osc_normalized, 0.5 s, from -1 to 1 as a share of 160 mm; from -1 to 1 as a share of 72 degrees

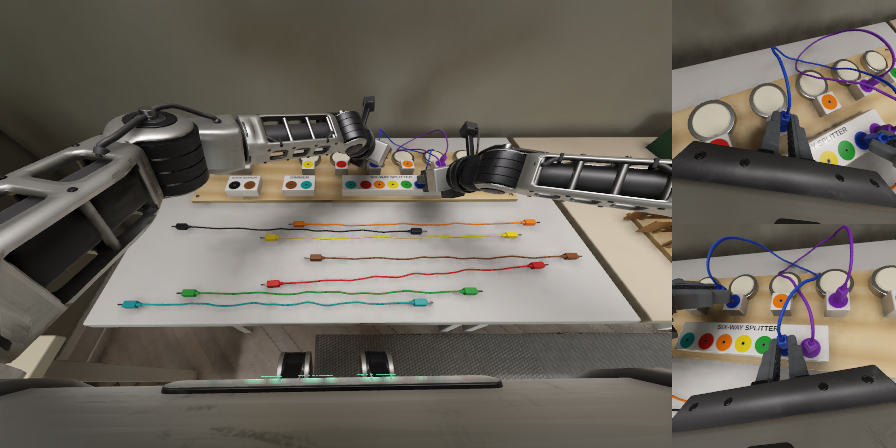R 528 -233 67, 68 18 -71, 25 -97 0, 12. L 612 -114 70, 57 -40 -71, -58 -82 0, 12. Base. Head -1 55. Camera 111 -1 465, 57 -1 -82, -1 -100 0

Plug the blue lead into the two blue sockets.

[-0.018, -0.005, -0.066, -0.004, 0.004, 0.002, 1.00, -0.012, 0.019, -0.067, 0.002, 0.005, -0.001, 1.00, 0.000, 0.000, 0.000, 0.000, 0.000]
